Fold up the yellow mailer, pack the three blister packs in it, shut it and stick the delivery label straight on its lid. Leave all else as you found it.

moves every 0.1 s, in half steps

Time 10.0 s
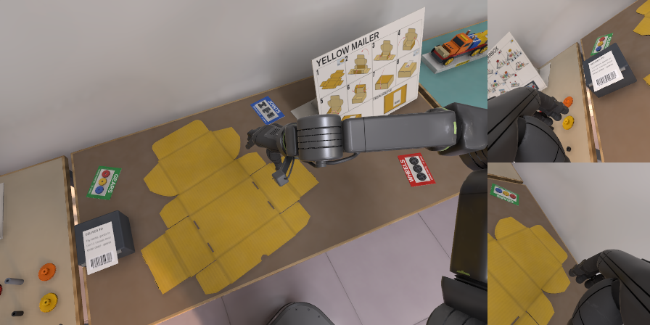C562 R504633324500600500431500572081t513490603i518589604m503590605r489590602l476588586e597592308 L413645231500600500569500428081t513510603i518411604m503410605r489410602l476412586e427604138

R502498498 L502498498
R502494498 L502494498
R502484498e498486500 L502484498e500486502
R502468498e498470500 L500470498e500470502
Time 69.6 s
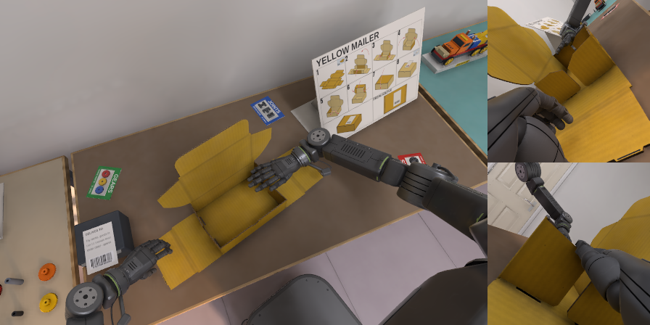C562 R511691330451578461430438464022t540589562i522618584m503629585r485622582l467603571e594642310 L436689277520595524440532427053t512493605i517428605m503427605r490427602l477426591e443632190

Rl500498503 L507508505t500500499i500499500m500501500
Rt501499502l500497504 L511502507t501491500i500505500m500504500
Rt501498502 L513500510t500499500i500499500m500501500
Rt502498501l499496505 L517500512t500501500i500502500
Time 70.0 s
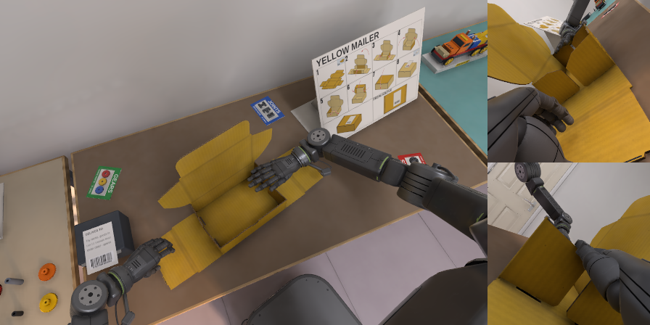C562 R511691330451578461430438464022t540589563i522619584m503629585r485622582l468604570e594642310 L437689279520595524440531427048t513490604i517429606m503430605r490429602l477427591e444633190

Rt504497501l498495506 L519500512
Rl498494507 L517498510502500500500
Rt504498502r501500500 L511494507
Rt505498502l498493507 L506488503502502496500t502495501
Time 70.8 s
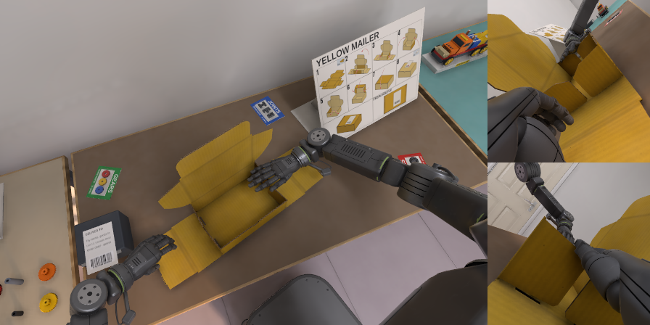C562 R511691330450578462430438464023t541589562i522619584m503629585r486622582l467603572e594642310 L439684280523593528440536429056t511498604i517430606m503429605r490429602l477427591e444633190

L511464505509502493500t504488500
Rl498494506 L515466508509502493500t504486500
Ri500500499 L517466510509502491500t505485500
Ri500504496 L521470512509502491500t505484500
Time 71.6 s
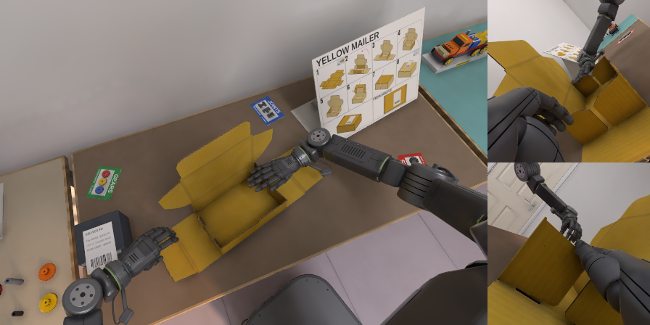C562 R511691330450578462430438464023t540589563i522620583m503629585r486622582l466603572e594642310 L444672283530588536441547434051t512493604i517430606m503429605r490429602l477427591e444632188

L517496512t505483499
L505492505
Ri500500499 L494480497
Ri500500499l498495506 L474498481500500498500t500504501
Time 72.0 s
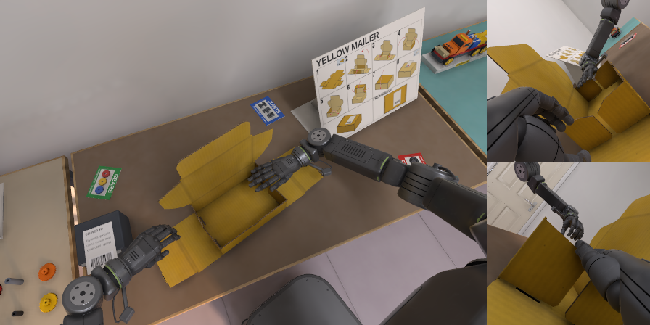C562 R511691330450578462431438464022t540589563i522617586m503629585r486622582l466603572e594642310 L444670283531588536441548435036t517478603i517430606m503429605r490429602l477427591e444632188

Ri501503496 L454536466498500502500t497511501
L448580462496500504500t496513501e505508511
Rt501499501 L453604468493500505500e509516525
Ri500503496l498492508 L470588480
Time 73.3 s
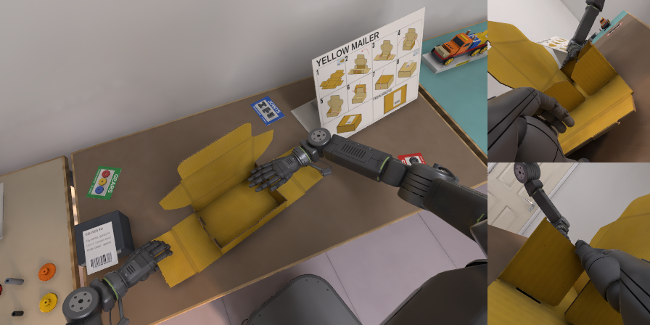C562 R511691330450578462431438464022t540589562i522618585m503629585r486622582l467604571e594642310 L437688278529590533439544434040t513485604i517433605m503432605r490431602l477430592e446635192

Rl497494505 L522490515502506498500t500502500i501500500m500500501r500501500l500501500
L511468505505506495500t500499500i500501500r500504500l500504500
L504462500507504493500t500492499i500505499m500503499r500506500l500505500
L502470498509500491500t501482497i500510499m500506499l500505500
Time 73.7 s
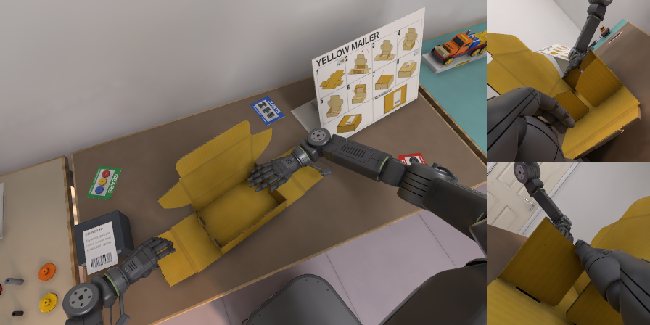C562 R511691330450578462430438464022t540589562i522618584m503629585r486622582l466603571e594642310 L440683279533588535439548437034t513481604i517436605m503434605r490436602l477435592e446635192

Rl498496505 L502482500509498491500t502478494i500512498m500507498
L504486500509496489500t502479493i500511498m500506499r500502500l500502500
L506486503507496493500t501489496i500506499m500503499
Rl499493507 L508484503505498495500t500496499
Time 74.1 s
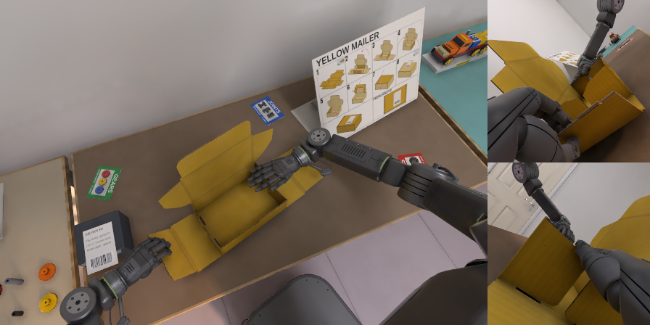C562 R511691330450578462430438464022t540589562i522618584m503629585r486622582l466605570e594642310 L440681279537584540443554439005t514462599i518448603m504440604r490439602l477438592e447636191

Rl499494507 L507484505t500500501
Rl499493507 L509484505502500498500t501496498i500503499m500501500
L509482507t501497499m500503500r500501500l500501500
Rl499494506 L511482507500500500500t501495499i500505499m500506500r500506500l500506500
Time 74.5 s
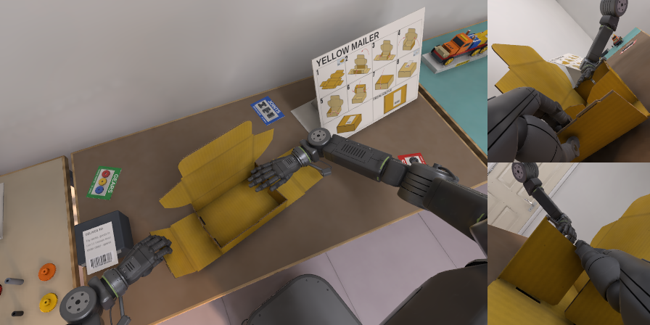C562 R511691330450578462431438464022t540589562i522618584m503629585r486622582l466603572e594642310 L442678280538583541443556439004t514462599i518449603m504442604r490440602l477438592e447636190

Rl498494506 L511484505498500502500t500499501i500502500m500504500r500507500l500507500
Rl498494506 L511484505495502505500t500497500i500503500m500504500r500507500l500507500
L509484505493502505500t501495498i499504499m500503500r500505500l500505500
L509482507493502507500t501493497i499505499m500503500l501501500
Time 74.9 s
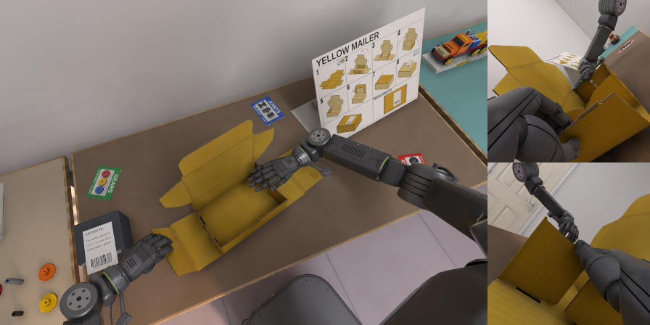C562 R511691330450578462431438464022t540589562i522619584m503629585r486622582l466603571e594642310 L443675281536585538441552438001t513463601i517451603m504447604r490447603l476445592e446634189

L509486505t502490496i500505499m500503500r500503499l501501500
Lt502487494i500506498m500503499r500504499l501502500
Lt503485492i500507497m500503499l500502500
Lt503484492i499508497m500503499
Ri500500499 Lt503483491i499509497m500504499r500505498
Ll500503499
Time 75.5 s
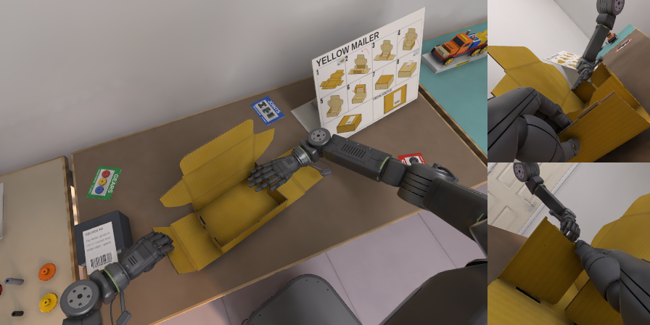C562 R511691330450578462431438464022t540589562i522619584m503629585r486622582l466603571e594642310 L444674281534586537440550438000t513462601i517452603m503449603r489448603l476445592e445634189

L505494505494504503500t503482491i500510497m500504499e487488507
Ri500500499 L511486509485510508500i500510496m500504499
Ri500504496 L516478514479514512500t504481490m500504499r501504499l500502500
L520474516476514513500t504480490i500511496m500505499
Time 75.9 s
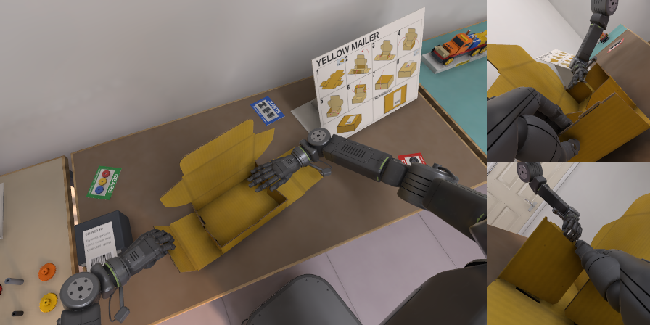C562 R511691330450578462430438464021t540589562i522616586m503629585r486622582l466603571e594642310 L445672282533590529435544438000t512462601i517453604m503450604r489449602l476446591e442631191

L524472519476512517500
L529470524475506523500i500512495
Ri500500499 L535470526473502527500t504480489l500502500
L539472529472500529500i500513494m501505498
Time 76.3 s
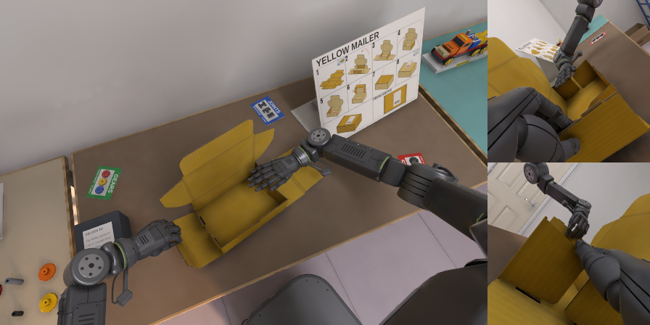C562 R511691330450578462431438464023t540589562i522620583m503629585r486622582l466603571e594642310 L450667285522597513427525436000t513462602i517453604m503451604r490449602l476446592e438627196

L541476529474500529500
Ri500500499 L541478531474498529500e486476553
Ri500500499 L546480534474498529500e482466564
Ri501503496 L552480540474498531500e483458579
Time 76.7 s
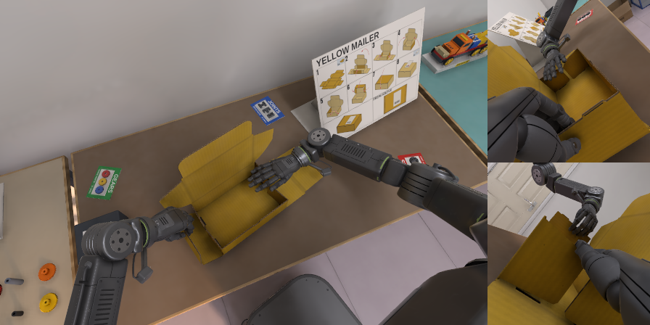C562 R511691330450578462430438464021t540589562i522616586m503629585r486622582l466603572e594642310 L456663290503600497425500434000t514462602i519453604m504451604r490449602l477447592e435622205

L559486545474500529500e488454589
L565492548474500529500e498452604
L569500550472498529500e509452614
Rl499494506 L569508550472498529500e521452617
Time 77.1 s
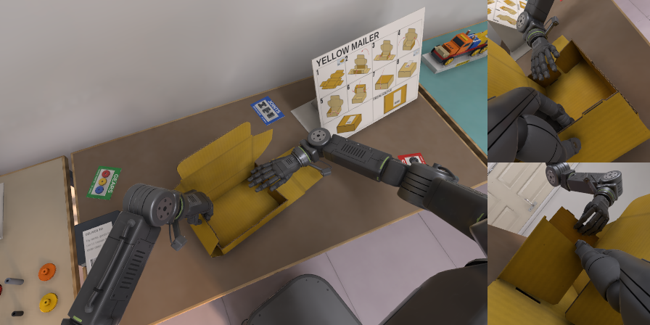C562 R511691330450578462430438464022t540589562i522618585m503629585r486622582l466603572e594642310 L466662298485597481427476436000t514462602i519453604m504451604r490449602l477446592e434614223

L550510538481498522500e522464591
L528506521490500513500
hold
Rl498494506
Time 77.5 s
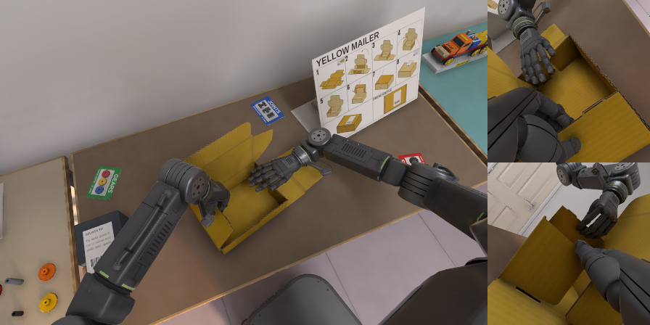C562 R511691330450578462431438464022t540589562i522618585m503629585r486622582l467603572e595642310 L473663303475593472430462439000t514462602i519453604m504451604r490449602l477445592e437609235

hold
Lt503479489r500502500l499503499
hold
L500502500500498500500
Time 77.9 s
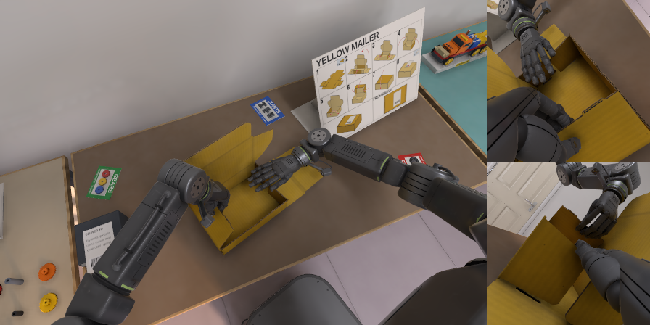C562 R511691330450578462430438464022t540589562i522618584m503629585r486622582l467603572e595642310 L473663303475593472430463439000t514462602i519453604m504451604r490449603l476445592e437609235

Rl498495506
Lt502482490m500504498r500503499l500502500
Rl498494506 Lt501491496i499506498m500502499r500501500l500501500
Rl498494506 Lt500501500i500499500m500499500r500499500l499500500
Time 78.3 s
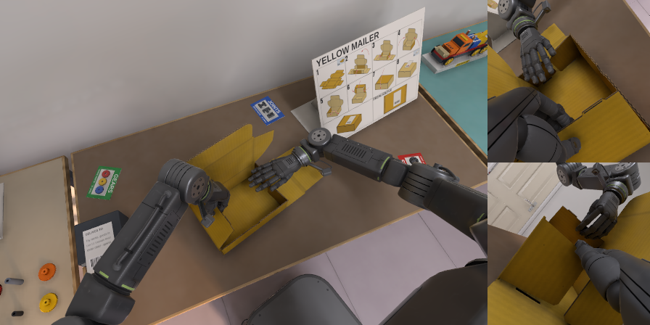C562 R511691330450578462431438464022t540589562i522618584m503629585r486622582l467604571e595642310 L473663303475593472430462439000t514462602i519453605m504451604r489449603l477445592e437609235

Li500499500l500499500
Rl498494506 Lt500502500i500498500m500498500r500498500l500498500
Rl497493507 Lt500502500i500498500m500498500r500497500l500497500
Rl497494506 Lt500503500i500497500m500497500r500497500l499497500
